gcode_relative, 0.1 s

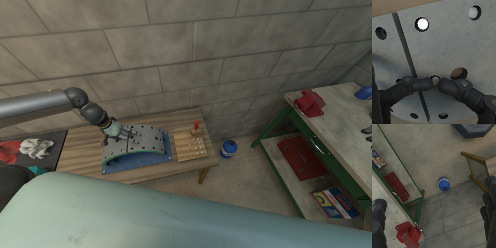R 358 -490 1360, 0 0 -100, 0 100 0, 126, tips 0 -75 145, 23 74 147, 0 74 147, -23 74 147. L 401 409 999, 3 -14 -99, -11 98 -14, 5, tips 0 14 129, 23 -88 140, 0 -9 131, -23 -87 141. Base. Head 10 56. Camera 124 14 1652, 55 10 -83, 17 -98 0

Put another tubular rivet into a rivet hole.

T2 G91 G1 X0.0 Y-0.1 Z-0.9 A0.0 B0.0 C0.0 S1.7
T2 M100 (thumb) 0.0 2.3 1.6
T2 M100 (index) 0.0 2.0 1.0
T2 M100 (middle) 0.0 -2.0 1.0
